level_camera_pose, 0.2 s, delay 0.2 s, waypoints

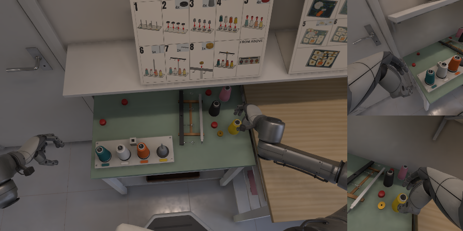R 270 1031 440, -26 96 3, 9 0 100, 53, tips 13 16 134, 26 85 135, 6 85 136, -11 44 71. L -428 930 268, 34 94 0, -1 0 -100, 47, tips 13 -19 134, 26 -82 135, 7 -82 135, -11 -44 71. Base. Camera 1884, 0 91 41, 100 0 0
R568758360474596503509500600053t500500500i500500500m500500500r500500500 L393733317534594500499500400047t500500500i500500500m500500500r500500500 B500500500

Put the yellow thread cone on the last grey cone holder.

R569759360474596503509499600053t500501500r500500499 L393733317534594501500501400047 B500500499
